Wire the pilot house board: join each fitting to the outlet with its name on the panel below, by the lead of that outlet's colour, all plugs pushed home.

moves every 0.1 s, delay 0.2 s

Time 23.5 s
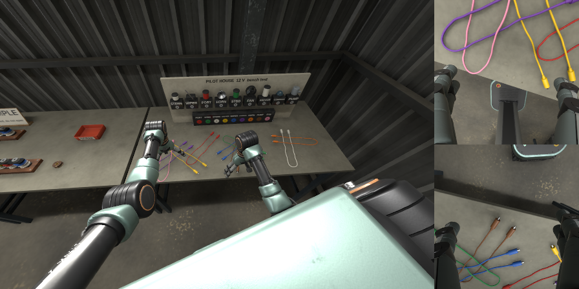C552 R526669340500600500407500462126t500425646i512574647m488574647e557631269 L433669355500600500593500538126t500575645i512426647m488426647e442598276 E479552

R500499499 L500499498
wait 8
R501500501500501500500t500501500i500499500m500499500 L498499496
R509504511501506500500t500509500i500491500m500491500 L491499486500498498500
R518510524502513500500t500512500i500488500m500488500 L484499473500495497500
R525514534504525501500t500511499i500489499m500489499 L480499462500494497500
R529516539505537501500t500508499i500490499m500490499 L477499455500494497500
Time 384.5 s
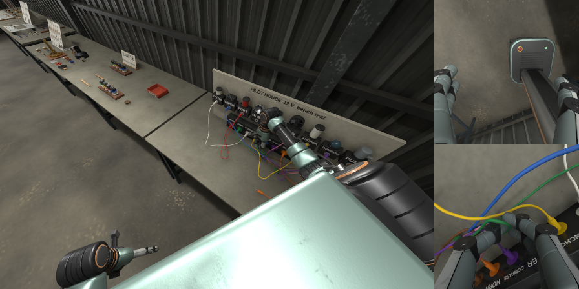C554 R557672374500600500472500596000t500494647i512503647m488509648e582614299 L423667242501600500593499537126t500575645i512426647m488426647e451622169 E474553

R489494502501494500500
R494495501
R498497500
hold
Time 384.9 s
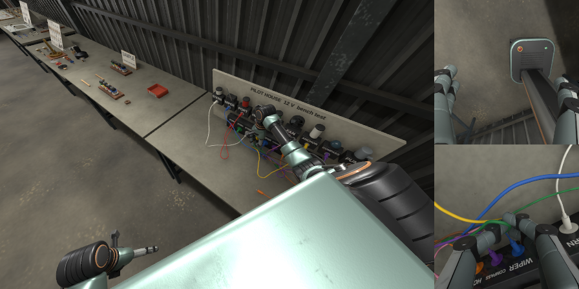C554 R551670376500600500457500590000t500494647i512503647m488509647e578615301 L423667242501600500593499537126t500575645i512426647m488426647e451622169 E474553

hold
hold
hold
R504503493
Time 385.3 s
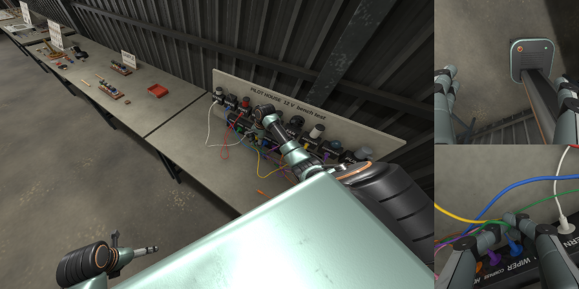C554 R551669376500600501456500590000t500494647i512503647m488509647e577615301 L423667242501600500593499537126t500575645i512426647m488426647e451622169 E474553

R508506489m500494498
R507504491t500500498i500503499m500499498
Rt500490499i500513500m500507499
Rt500483499i500519500m500513499
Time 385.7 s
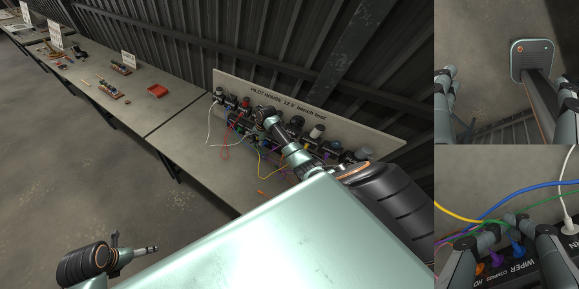C554 R553671374500600501456499590000t500494647i512503647m488509648e580615299 L423667242501600500593499537126t500575645i512426647m488426647e451622169 E474553

Rt500483499i500517500m500513500
R499499499t500487499
Rt500495500
Rt500500501
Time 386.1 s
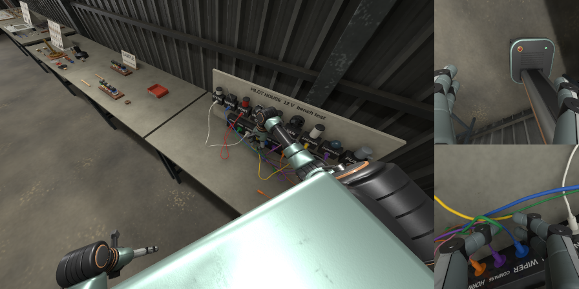C554 R553671374500600501457499590022t500480646i512518646m488519646e581615299 L423667242501600500593499537126t500575645i512426647m488426647e451622169 E474553

R501498498t500502500
R505497494
R509496491
R511490489500503500500
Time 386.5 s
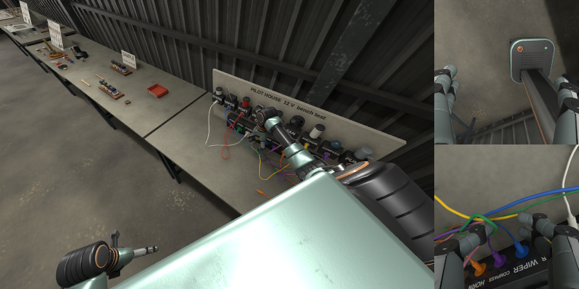C554 R553671374500600501457499590031t500475646i512523646m488523646e581615298 L423667242501600500593499537126t500575645i512426647m488426647e451622169 E474553

R512485490500507500500
R510485492500517500500
R506489495499526500500
R504490497499530500500
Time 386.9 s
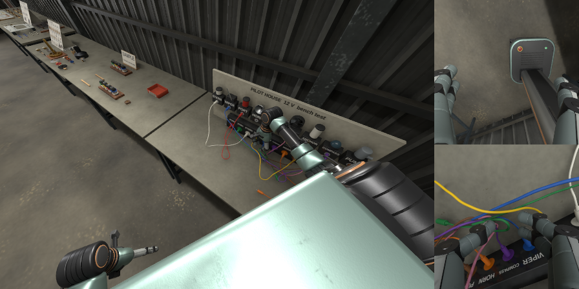C554 R558668370500600501461499592030t500476645i512523646m488523646e588612296 L423667242501600500593499537126t500575645i512426647m488426647e451622169 E474553

R503491497500531500500
R503492497500531500500
R504492497500530500500t500503500i500497500m500496500
R504492497500529500500t500504500i500496500m500495500
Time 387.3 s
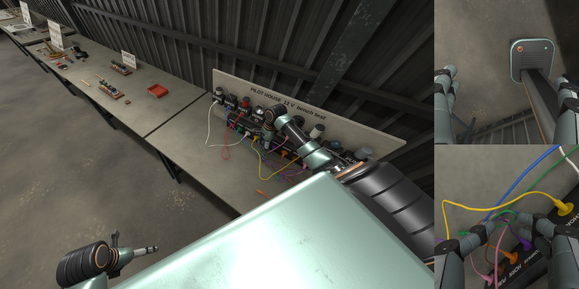C554 R560664369500600500501500600030t500476645i512523646m488523646e593609296 L423667242501600500593499537126t500575645i512426647m488426647e451622169 E474553

R504492497500527500500t500504500i500496500
R504492497500522500500i500498500m500498500
R504493497500516500500i500498500
R502496498500509500500t500502500m500498500
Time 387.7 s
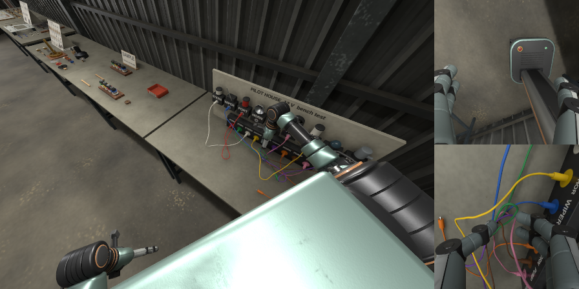C554 R562661368500600500542500591023t500480645i512520646m488519646e595607296 L423667242501600500593499537126t500575645i512426647m488426647e451622169 E474553

Rt500499500i500501500m500501500
Rt500500501i500500501m500500501
Rm500501500
R500500499i500499500
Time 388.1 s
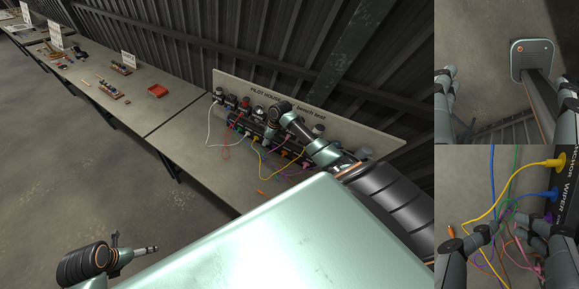C554 R563660368500600500556500583021t500481645i512519646m488518647e597605296 L423667242501600500593499537126t500575645i512426647m488426647e451622169 E474553

R502507500
R505515501500498500500
R507524502500497500500t500500499
R509529503501497500500
R508531502501497500500
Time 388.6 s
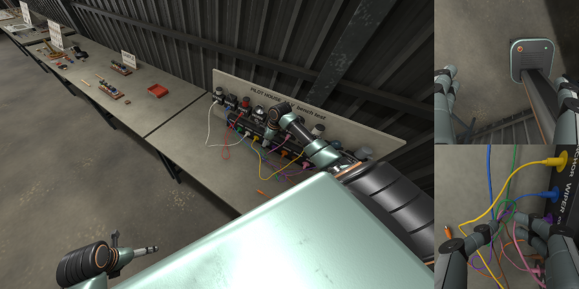C554 R564663368500600499555500584020t500481646i512518647m488519646e596606296 L423667242501600500593499537126t500575645i512426647m488426647e451622169 E474553

R506529500m500499500
R504523498
R503517498
R501511498
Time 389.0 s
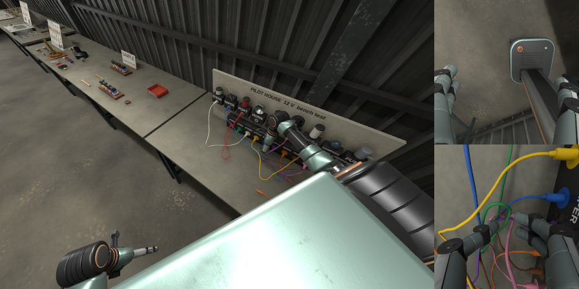C554 R567676369500600500552500586020t500481645i512518647m488518646e592610294 L423667242501600500593499537126t500575645i512426647m488426647e451622169 E474553

R500505499
hold
R499499498
Rt500503500i500496500m500496500
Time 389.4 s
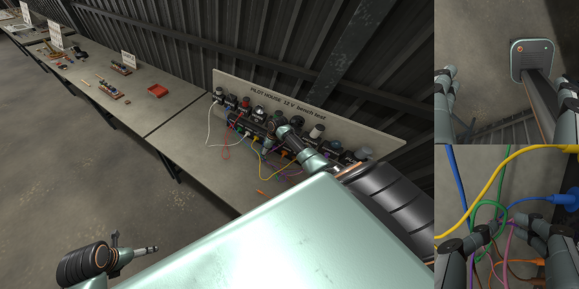C554 R568682369500600500552500586020t500481645i512518647m488518646e590612294 L423667242501600500593499537126t500575645i512426647m488426647e451622169 E474553

Rt500504500i500495500m500495500
R500499499t500504500i500495500
Rt500504500i500495500m500495500
Rt500504500i500495500m500495500
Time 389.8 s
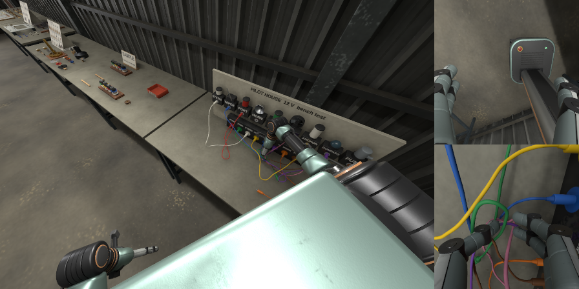C554 R568682369500600500552500586015t500483645i512515647m488515647e590612294 L423667242501600500593499537126t500575645i512426647m488426647e451622169 E474553

Rt500504500i500495500m500495500
Rt500504500i500495500m500495500
Rt500504500i500495500m500495500
Rt500504500i500495500m500495500
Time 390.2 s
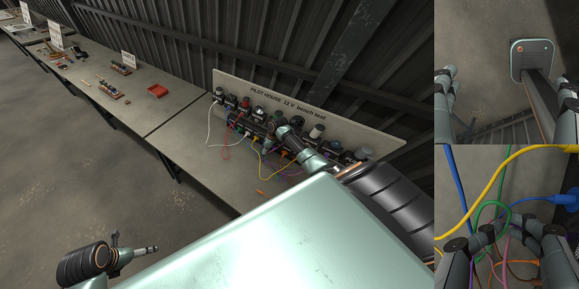C554 R568682369500600500552500586005t500488645i512509647m488510647e590612294 L423667242501600500593499537126t500575645i512426647m488426647e451622169 E474553

Rt500505500i500494500m500494500
Ri500494499m500494499
Rt500503499i500497499m500496499
R499498499t500505498i500496498m500495498
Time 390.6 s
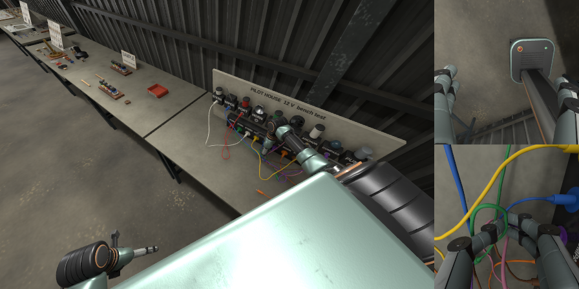C554 R568682369500600500552500586000t500490646i512505648m488506648e590612294 L423667242501600500593499537126t500575645i512426647m488426647e451622169 E474553

R496496501500499500500
R492492504500497500500i500496498
R488489507500492500500
R485487509500488500500
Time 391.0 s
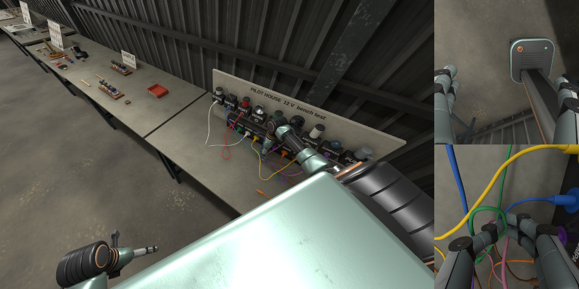C554 R567682369500600500551500586000t500490647i512504647m488506648e590612294 L423667242501600500593499537126t500575645i512426647m488426647e451622169 E474553

R485488509500486500500
R486490508500484500500
R487491507500484500500
R487491507500484500500t500505498
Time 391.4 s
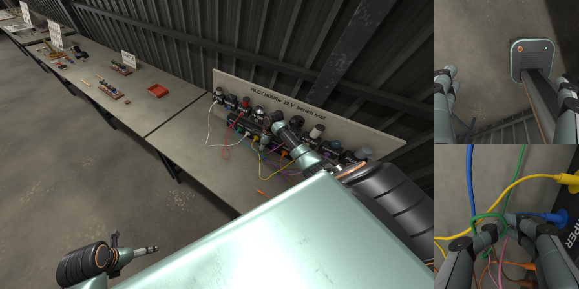C554 R562677373500600500537500593000t500490647i512503647m488506648e585613297 L423667242501600500593499537126t500575645i512426647m488426647e451622169 E474553

R488492507500484500500
R488492506500484500500
R488492506501484500500
R488492506501484500500
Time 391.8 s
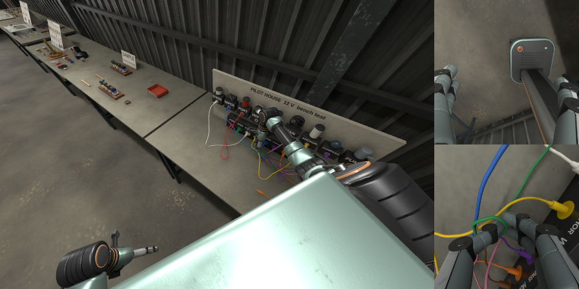C554 R556674377500600499514501599000t500490646i512503647m488506648e579614301 L423667242501600500593499537126t500575645i512426647m488426647e451622169 E474553

R488492507500483500500
R487493507500484500500
R486492508500484500500
R485492508500484500500
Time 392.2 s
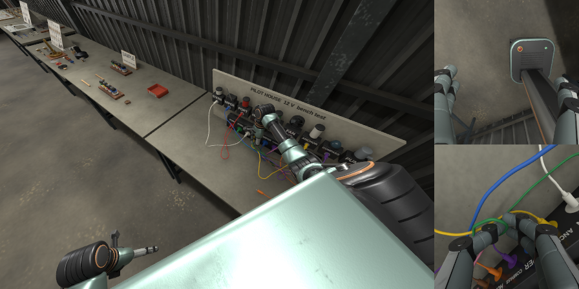C554 R551671380500600500490500600000t500491646i512502647m488506648e574614304 L423667242501600500593499537126t500575645i512426647m488426647e451622169 E474553

R485491509500485500500
R485491508500487500500
R487492507500492500500
R490494505500496500500
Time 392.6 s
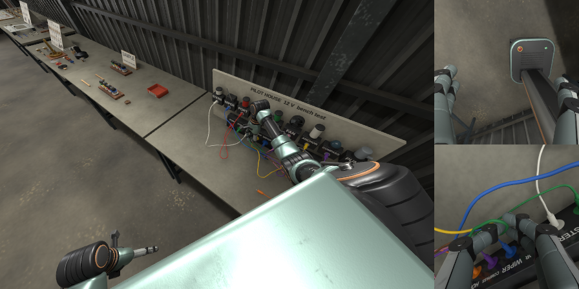C554 R545668384500600500467500594000t500490646i512502647m488506648e568614307 L423667242501600500593499537126t500575645i512426647m488426647e451622169 E474553

R494495503
hold
R499498499501500500500
hold
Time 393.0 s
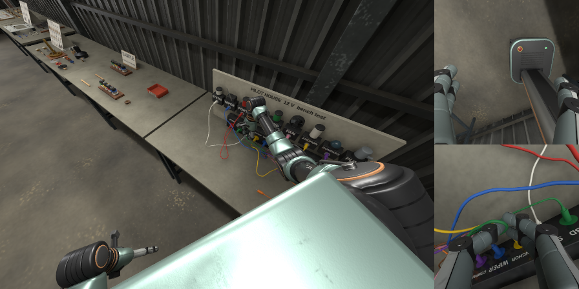C554 R541666386500600499459501591000t500490646i512502647m488506648e563613310 L423667242501600500593499537126t500575645i512426647m488426647e451622169 E474553

hold
R498498500500496500500
R497497500500491500500
R495496500500487500500
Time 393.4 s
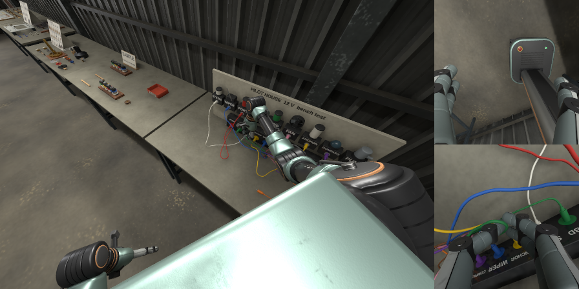C554 R541666386500600500459500591000t500490646i512502647m488506648e563613310 L423667242501600500593499537126t500575645i512426647m488426647e451622169 E474553

R495495500500484500500
R495495500500483500500
R496496500500483500500
R496496501500482500500m500495498
